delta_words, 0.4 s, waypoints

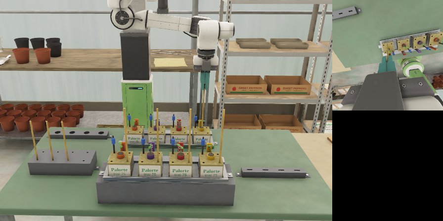R 155 443 1225, 0 100 0, -100 0 3, 5. Base. Camera 738, 0 41 91, 100 0 0

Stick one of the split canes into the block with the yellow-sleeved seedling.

R right 27 down 27 away 11 tipaway 0 close 5 B500500500
